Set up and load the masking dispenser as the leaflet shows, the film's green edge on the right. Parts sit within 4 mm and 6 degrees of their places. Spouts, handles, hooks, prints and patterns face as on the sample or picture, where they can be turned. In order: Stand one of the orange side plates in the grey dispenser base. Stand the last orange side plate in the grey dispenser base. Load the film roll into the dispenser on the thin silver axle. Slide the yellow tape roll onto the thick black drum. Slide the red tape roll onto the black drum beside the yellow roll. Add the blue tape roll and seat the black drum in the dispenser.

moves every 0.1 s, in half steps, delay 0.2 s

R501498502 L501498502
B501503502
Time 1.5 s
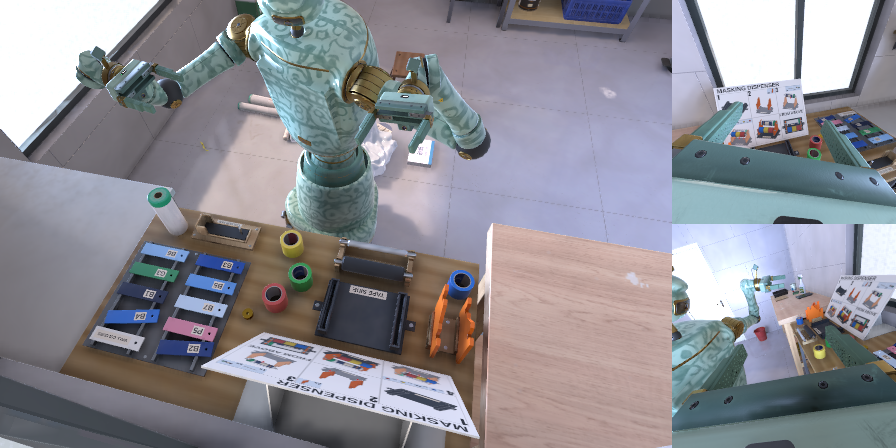C555 R389652456593507463463503407110e356702521 L516645397453513413416525549110e584696452

B504510507
B507521515
B511533523
R506500495 B514542530
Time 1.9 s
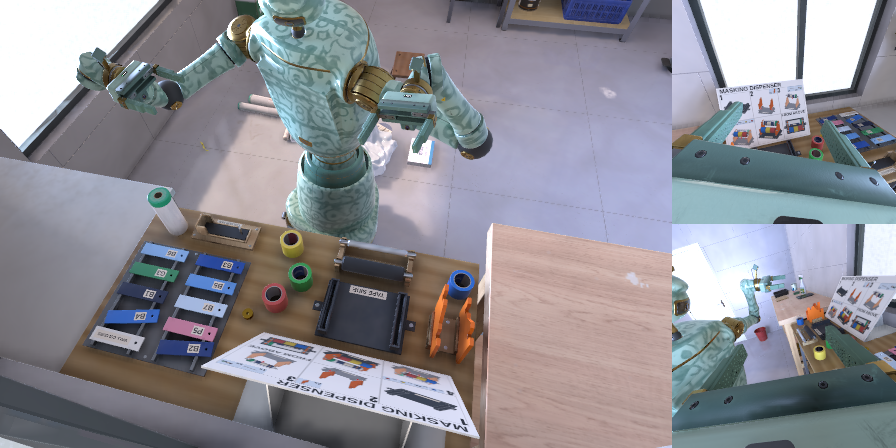C555 R392652453593507464464503407110e357702519 L519644396454513412416525548110e586696452

B517550536
B518557540
B520563544
B521566546
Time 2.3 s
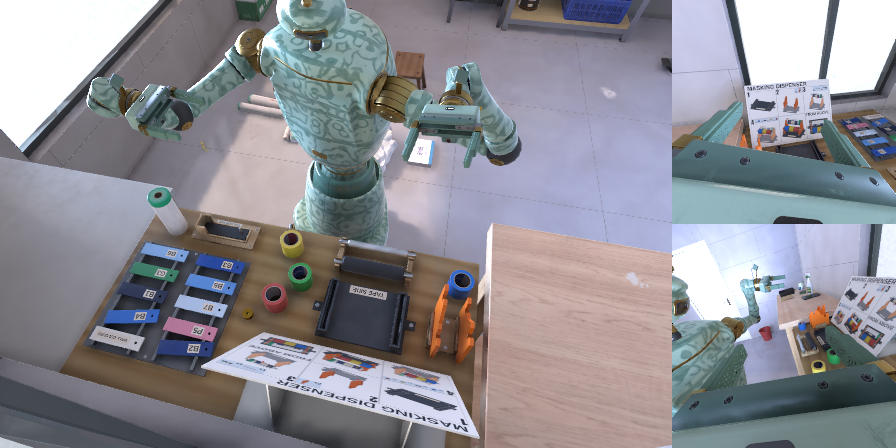C555 R412652429596507473472503404110e370702495 L544644384462513408412525540110e603696446

B521567548
B520565546
B520563545
B519559541
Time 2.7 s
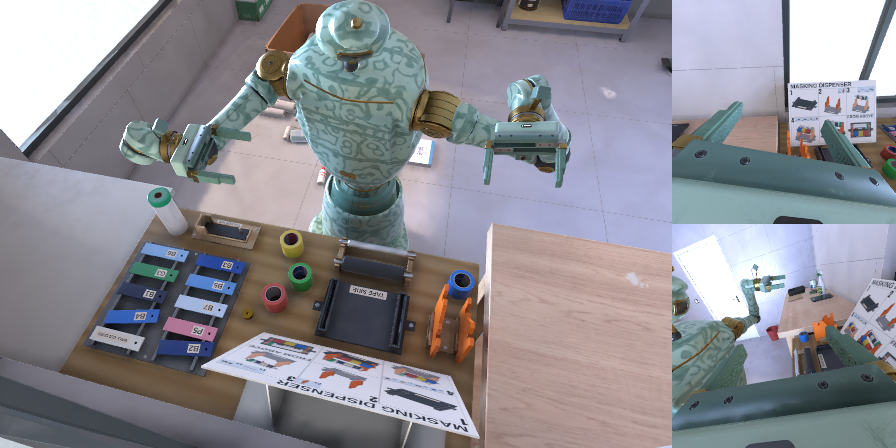C555 R446652397599507486485503401110e395702458 L583645370475513404407525528110e632696440

B516551536
B514543531
L496496506 B511534525
B509525518
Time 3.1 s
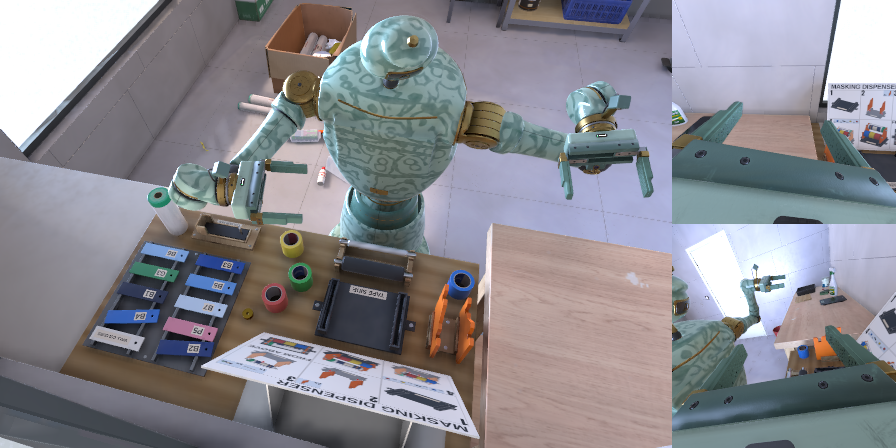C555 R476652376600507496496503400110e422702427 L615645363485513402405525518110e660696438

B505513509
hold
hold
hold
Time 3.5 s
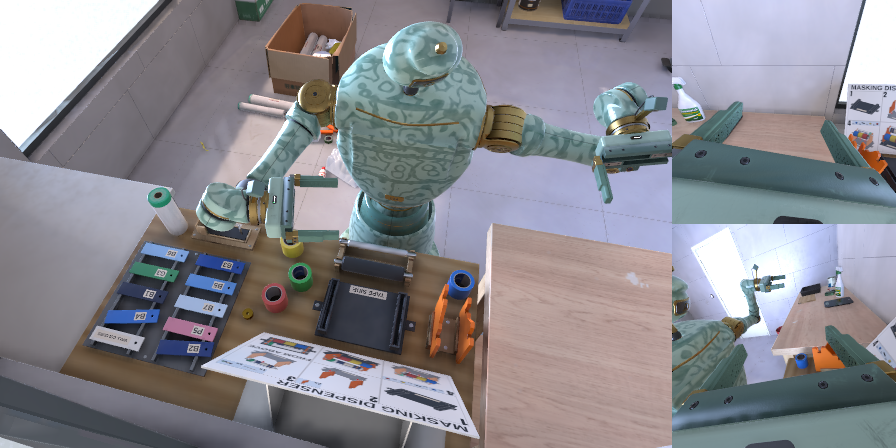C555 R492652366600507502501503400110e435702414 L631645361490513401404525513110e672696439

hold
hold
hold
hold
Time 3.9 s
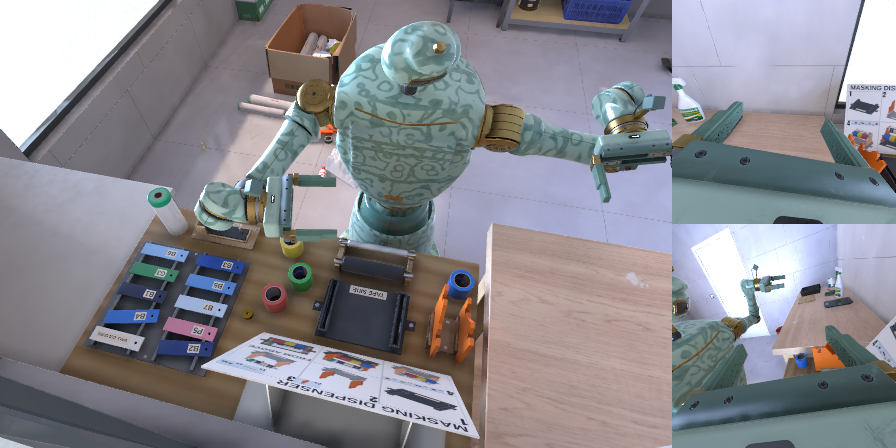C555 R491652366600507501501503400110e435702414 L631645361490513401404525513110e672696439

hold
hold
Le497510484
Le493514470
Le490516465
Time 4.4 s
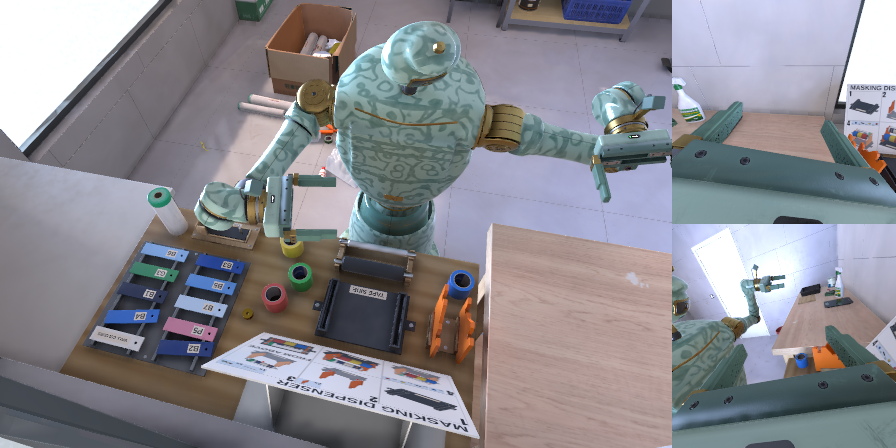C555 R491652366600507501501503400110e435702414 L631645362490513401404525513110e672696439

Le489516463
Le489516463
L501500502e487514462
Le486514460
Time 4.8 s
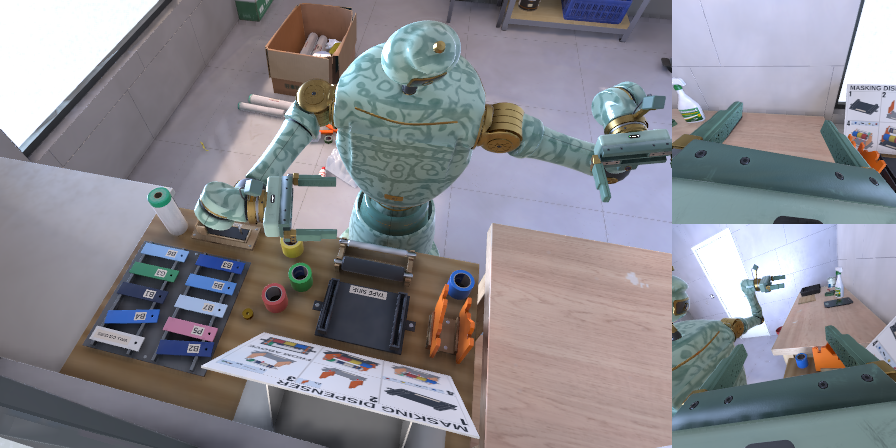C555 R491652367600507501501503400110e435702414 L631645362490513401404525513110e670699432

L501498502e483512459
Le483512459
Le481512458
L501500502e481510458
